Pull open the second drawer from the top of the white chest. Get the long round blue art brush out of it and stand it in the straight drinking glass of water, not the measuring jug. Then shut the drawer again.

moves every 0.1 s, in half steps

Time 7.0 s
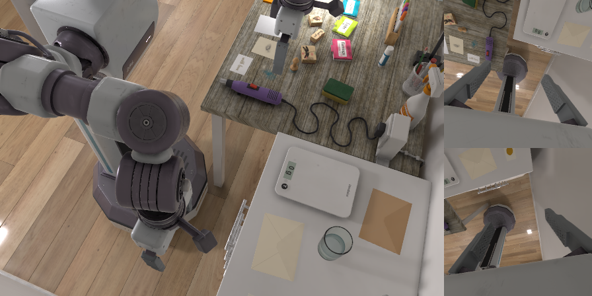C561 R480665296500600500463500407104e428594330 L538660399500600500463500407104e499593451

R498498504500500500496 L498500504
R502516506502502496500
R509542511506506488489e463524466
R515574519510510477500e433550438
R520598525515514470490
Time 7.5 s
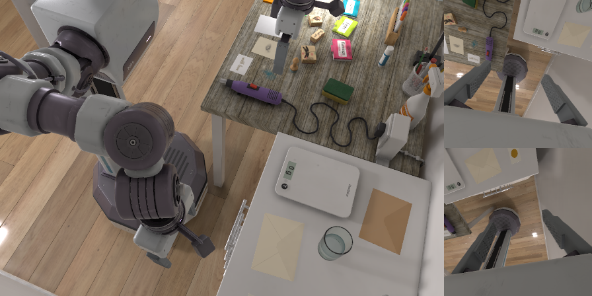C561 R482675298509600504459507409091e421598325 L539660399500600500463500407104e499593451

R521610529517518466500
R521614532519520467489
R517614535521522468500
R513614538522522470488
R508614539522524473500
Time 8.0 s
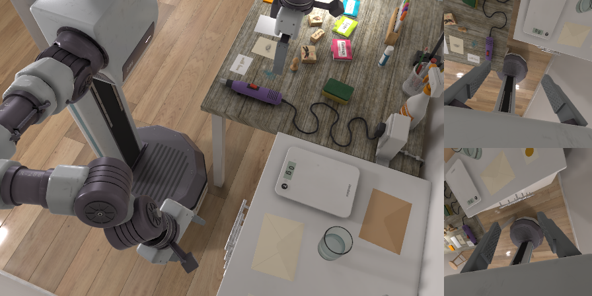C561 R487702305535592516450533420069e403625307 L539660399500600500463500407104e499593451

R506614539522526473487
R503612539521526475500
R501612540523528477488
R501610540522528480500
R501610540523530481489e454658516
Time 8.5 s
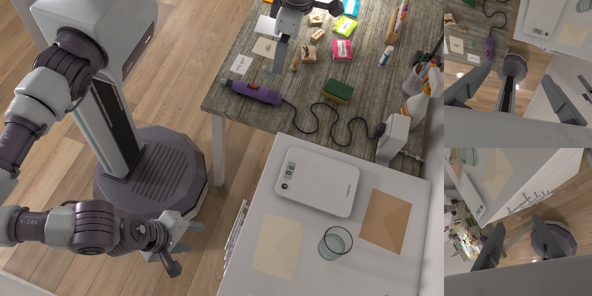C561 R488729313555581522442556440051e388661301 L538660399500600500463500407104e499593451

R503610539523532481500e455648530
R503612539522532483489
R504612537521532481500
R509610537519532482494
R513608536519534482500
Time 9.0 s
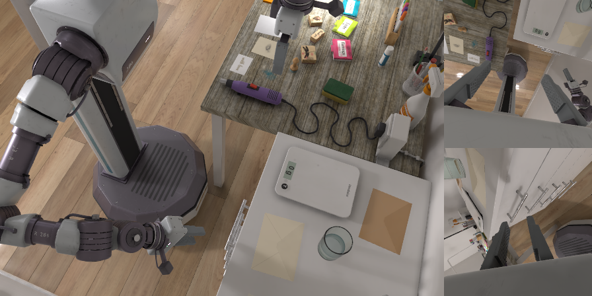C561 R490755321571568518439573467034e378694312 L538660399500600500463500407104e499593451

R516610536519534482500
R519608533518532481500
R521608532518530481500
R523608533517530479500
R526608533517530479500
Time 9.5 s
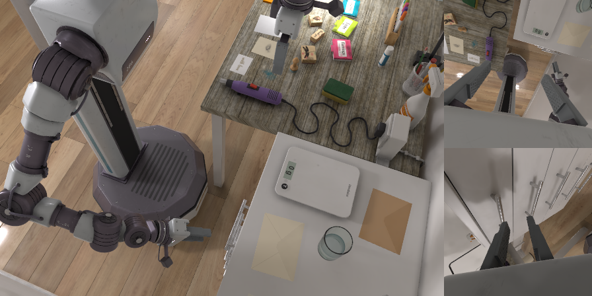C561 R495781329584554508447584495034e375723336 L538660399500600500463500407104e499593451

R528606532517530479500
R530604528517528479500
R524590524513524482500
R522568518510518484500
R513540513505512491500
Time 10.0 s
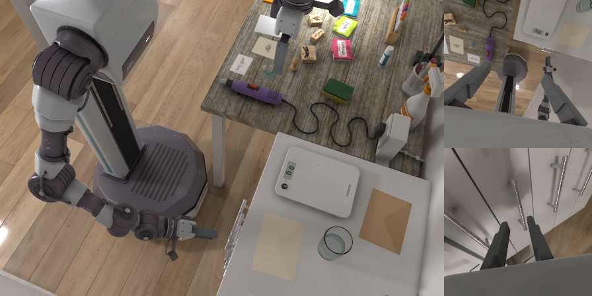C561 R501802335592540497461591514034e384740358 L539660399500600500463500407104e499593450

R505518506
hold
hold
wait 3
R498496501
hold
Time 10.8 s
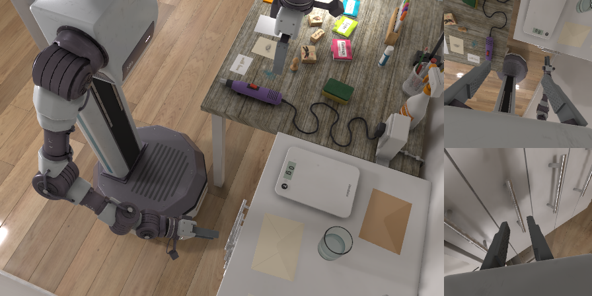C561 R501803335592540495461591515034e386741360 L539660399500600500463500407104e499593450

hold
hold
R517506502502504506500
R537514501502508512500
R557520504501510517500
R559524504502510519500
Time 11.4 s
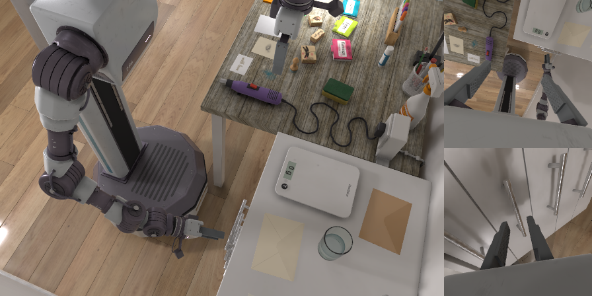C561 R507806335589545492457588517034e391743361 L538660399500600500463500407104e499593450

R555524502501508514500e560514498
R547522498500504510500e555510495
R537520499e549508494
R532516498e543506499
R518510501e528504500
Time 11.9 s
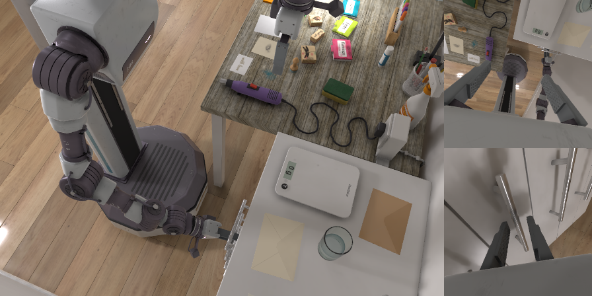C561 R518811335585552490451585519034e403746361 L538660399500600500463500407104e498593450

R508502501e514500499 L498498504
Re504500499
R498498501500500500466
hold
hold
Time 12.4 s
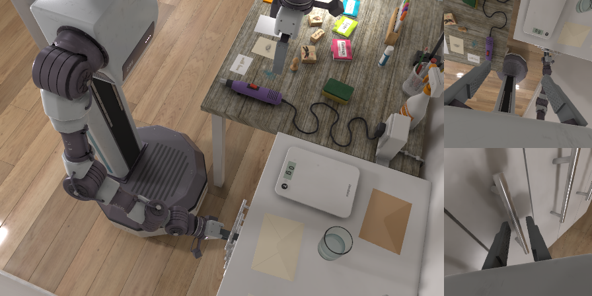C561 R519812335585552490451585520027e404746361 L538660399500600500463500407104e498593450

hold
hold
hold
hold
hold
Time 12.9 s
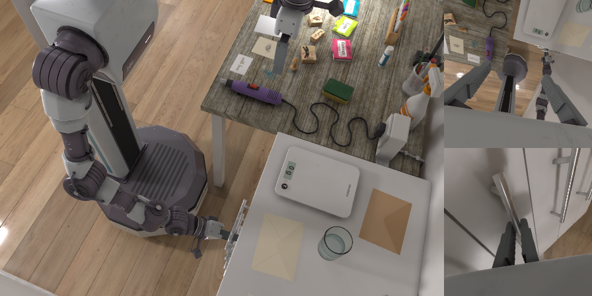C561 R519812335585552490451585520011e405746361 L538660399500600500463500407104e498593450

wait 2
R497498502
R488498507
R474498513
R452498520
R433498528
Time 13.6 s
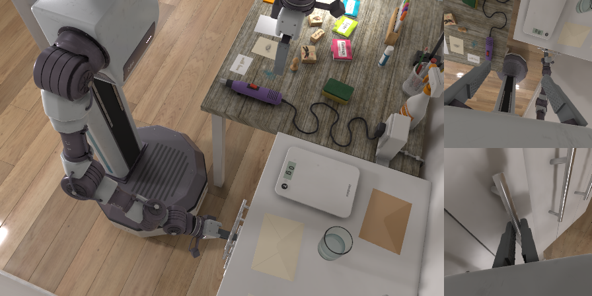C561 R516812336585552490451585520011e401746362 L539660399500600500463500407104e498593450

R410498538
R398498543
R392498545e406478526
R392498545500500500500e409472527
R392498545e412468527
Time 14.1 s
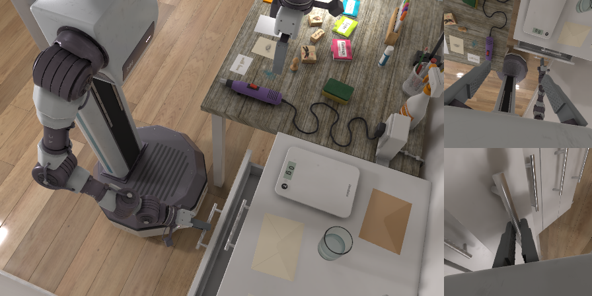C561 R493812345585552489451585520011e380742369 L538660399500600500463500407104e498593450

R391498546e417464530
R391498546e420460531
R389498547e424456530
R391498546
R391498546
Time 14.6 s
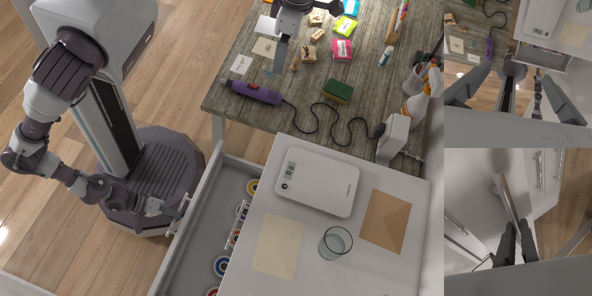C561 R468812355585552489451585520011e361732377 L538660399500600500463500407104e499593450

R391498546
R391500546
R392500545
R397500544
R413500538
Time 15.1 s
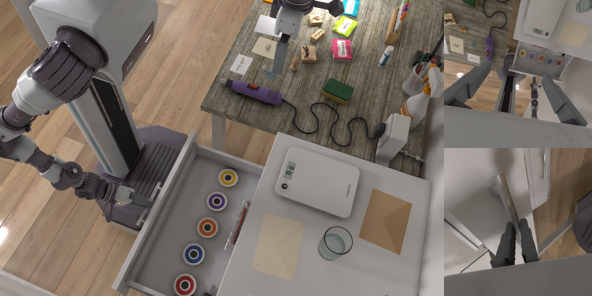C561 R443812365585551489451585519011e348721384 L538660399500600500463500407104e499593450

R431500529
R452500523
R462500517
R476500511
hold
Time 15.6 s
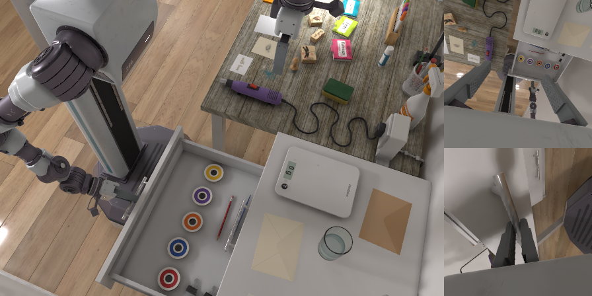C561 R432812369585551489451585519011e344717387 L539660399500600500463500407104e499593450

hold
hold
L494526499499508496497
L494556492501518492492
L493590485502528486500
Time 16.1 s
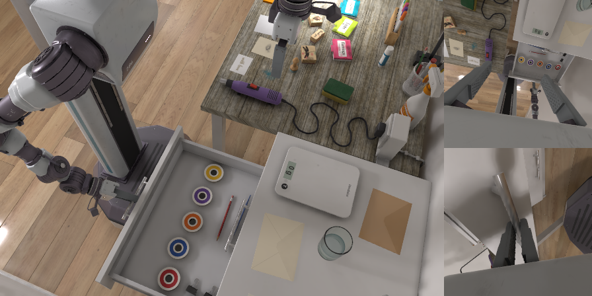C561 R432812369585551489451585519011e344717387 L538665398502600500458501409097e502594452

L492604481500534484494
L489614476498538484500e546536507
L486616476497538487494
L483616475496538488500
L482618474495540491492
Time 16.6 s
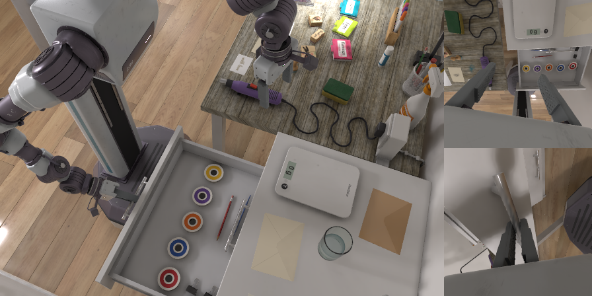C561 R432812369585551489451585519011e344717387 L536692392513599498434507425085e512603453

L479616473494540492500e538554480
L476618473492540493490e535558477
L472614474490540497500e536562481
L467614475487538500487e540570483
L465612472484538505500e543578489
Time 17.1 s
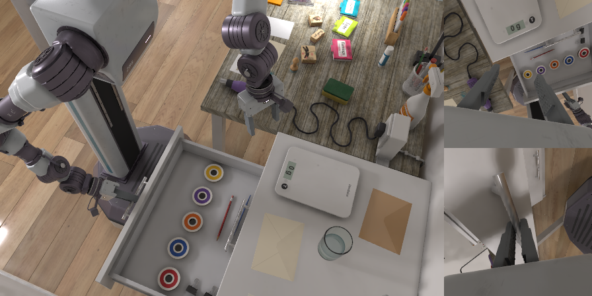C561 R432812369585551489451585519011e344717387 L531720385515598487414506449067e521617448

L462614471481536508485e543586494
L458614470476534509500e545594502
L456612471473530508484e547604511
L456610471472526510500e550628521
L458610472471524508485e545640528
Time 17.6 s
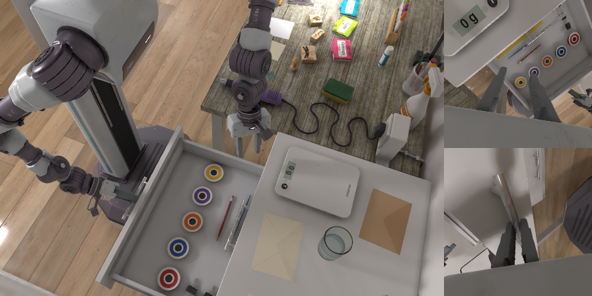C561 R432812369585551489451585519011e344717387 L521747377502594467404493474041e532640448

L462610471468520505500e535640531
L468612472467518501494e522642531
L473612473468514495500e511652537
L477614475470514491500e497660535
L481614477473514486500e482656532
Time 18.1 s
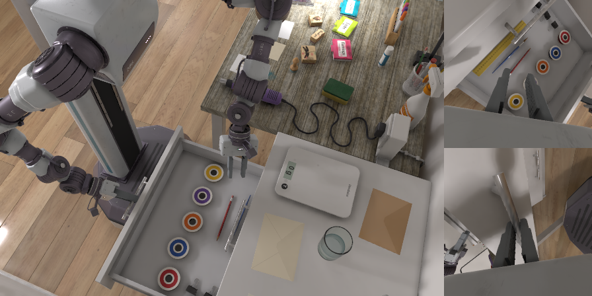C561 R432812369585551489451585519011e344717387 L514773370496584446401489490030e536674455

L485616478477514480500e467650526
L488614479480514475500e455642520
L491608482482514474500e448624508
L493590485487514477500e450600504
L497564490491510482500e458574505
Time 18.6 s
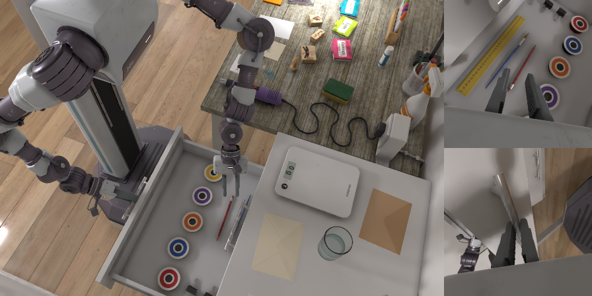C561 R432812369585551489451585519011e344717387 L511799365502575434400505503030e526705458

L499534496494506489500
hold
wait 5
L498496501
hold
hold
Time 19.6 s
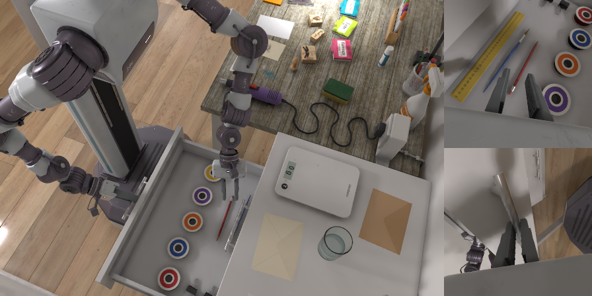C561 R432812369585551489451585519011e344717387 L511804364504573432401510505030e523710459

hold
L511512488
L526526474
L534540463500498500500
L539540462500498500497
L528538468
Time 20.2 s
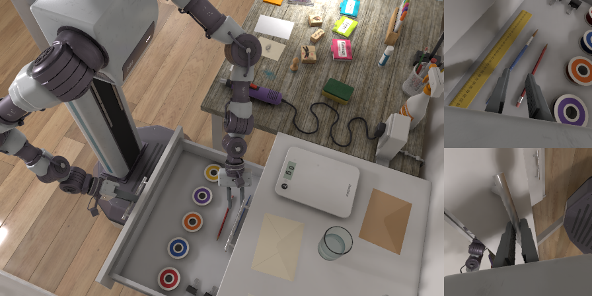C561 R432812369585551489451585519011e344717387 L517811358504573432401510505029e517714453

L520530474499500498495
L509526480
L505524483500498500476
L501518489500498500500
L498512497
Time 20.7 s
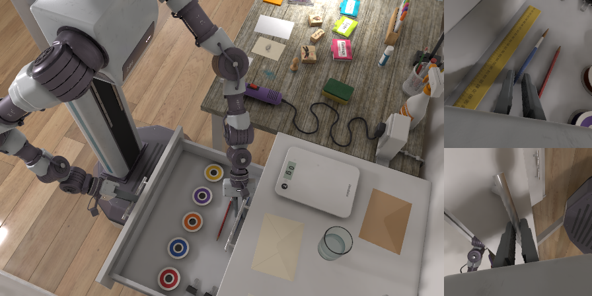C561 R432812369585551489451585519011e344717387 L520818353504573432401510504012e508720445

hold
L499498506
L497486512
L495470522
L482454529e557466539
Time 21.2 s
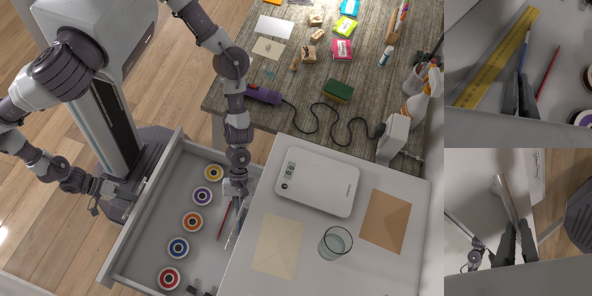C561 R432812369585551489451585519011e344717387 L519816354505573432401510504005e511719448

L470448536e556462542
L454446542
L450446543
L451450539
L461460531
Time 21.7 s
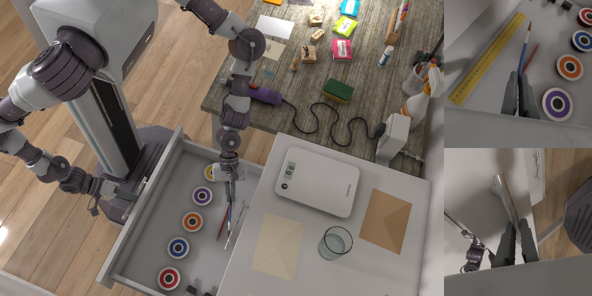C561 R432812369585551489451585519011e344717387 L510804363505573432401510504005e522711458

L477476519
hold
hold
hold
L497498502
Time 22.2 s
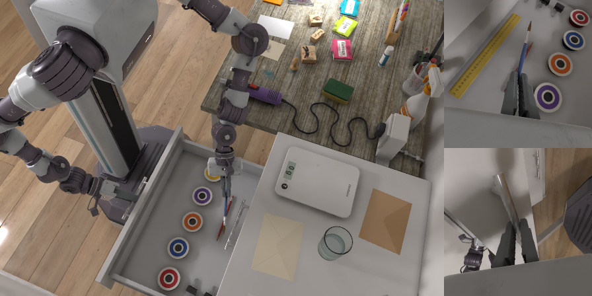C561 R432812369585551489451585519011e344717387 L507801365505573432401510504005e524710461

L498494504500502497500
L501478504503508490500
L504458505502514480500e523460490
L507440502504520473500
L508430501505524468500
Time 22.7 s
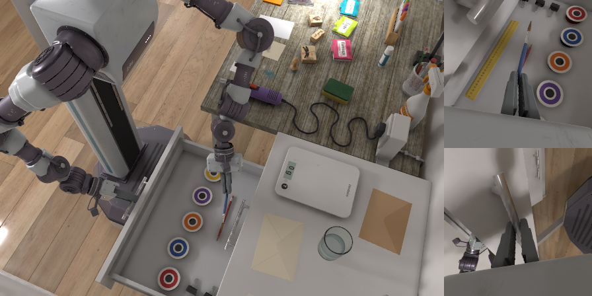C561 R432812369585551489451585519011e344717387 L508793366508574433404522514005e527704460

L512424498507524467500
L513422497507524467500
L518418493505524468500e523424477
L521416491504524466500e520418474
L524416489505524465500e516418475
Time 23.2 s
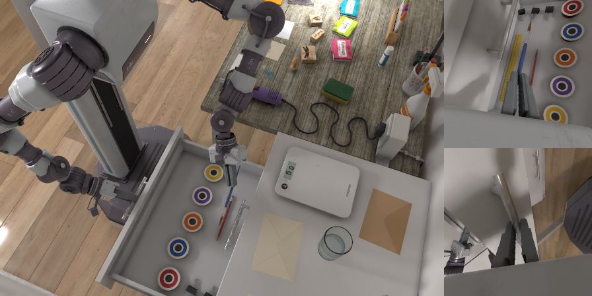C561 R432812369585551489451585519011e344717387 L512775364515574434418546533005e533687455

L527412486505524465500e510418474
L529410482505522465500e507414474
L533408481504522466500e504410476
L534410478504522466500
L537408476505522465500
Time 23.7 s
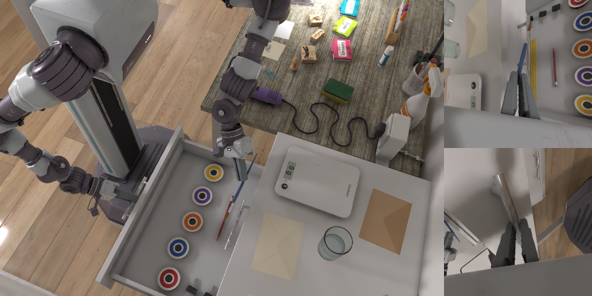C561 R432812369585551489451585519011e344717387 L520754359523571433441564549005e535667450

L538410474504522463500
L542408472504522463500e488416482
L543408471504522463500
L548408470504520463500
L549410469504518463500
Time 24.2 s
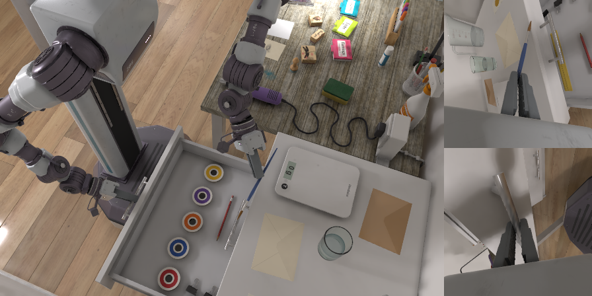C561 R432812369585551489451585519011e344717387 L531734352531566431472575559005e532648446

L549414469504518463500e481438489
L549416466504518463500e478440489
L551418467503518462500e478448489
L551422467503518462500e480456491
L551428467504518461500
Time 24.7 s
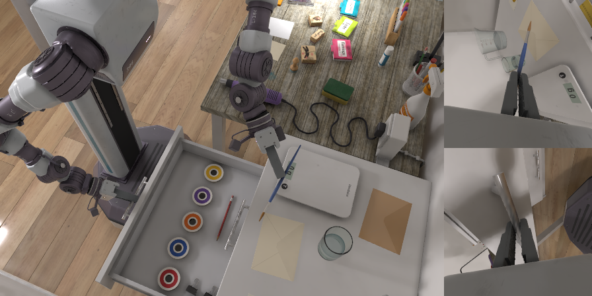C561 R432812369585551489451585519011e344717387 L543715343540558428504577564005e528635444

L553432468506516462500
L551436467506516462500e493490495
L549440469504514461500e498502494
L548446470504514461500e501508494
L546452471504514461500e499510493
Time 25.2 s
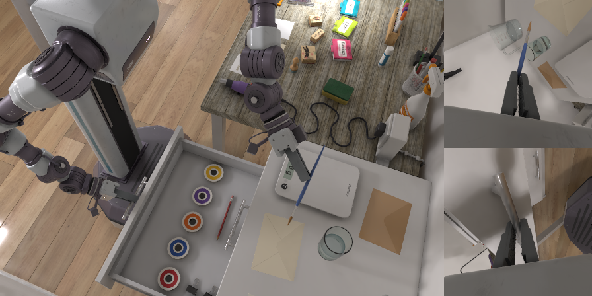C561 R432812369585551489451585519011e344717387 L555702335547548426535567565005e525631442

L546458474507514461500e497510487
L543466476507512461500e497514487
L541470478507512461500e500520487
L537478479507510461500e504530489
L536484481508510458500e506536488
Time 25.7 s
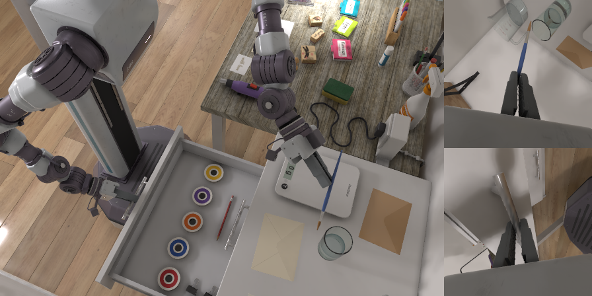C561 R432812369585551489451585519011e344717387 L566695329553537424560547565005e525635440

L530490484509510460500e504536486
L528496488509510460500e504536489
L524498491508508465500e505536491
L518500493506506472500e508538494
L509498498
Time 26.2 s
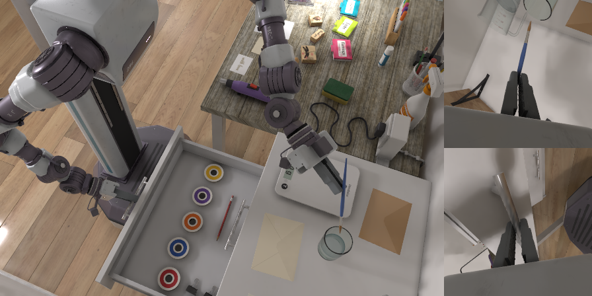C561 R432812369585551489451585519011e344717387 L572695325557527422574524563005e526642438

L503496500501502494500
L498496504
hold
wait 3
L497496505
hold
